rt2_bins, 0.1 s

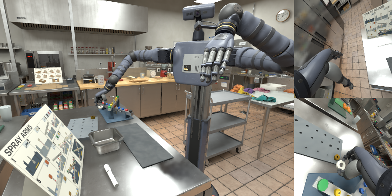R 379 -594 1017, 0 1 -100, 63 -78 -1, 16, tips 16 26 124, 15 69 125, 6 44 63, -10 43 56, -22 41 51. L 563 237 1328, 0 0 -100, -100 0 0, 96, tips 15 12 123, 21 -106 124, 4 -106 125, -13 -107 122, -28 -104 102. Base. Camera 1100 383 1392, -77 -58 -26, -60 80 1

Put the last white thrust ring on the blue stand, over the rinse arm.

0 113 127 137 129 128 122 253 128 128 128 128 128 128 128 128 128 128 128 128 128 128 128 128 128 128 128 128 128 0 128 128 128 128 128 128 128 128 128 128 128 128 128 128 128 128 128 128
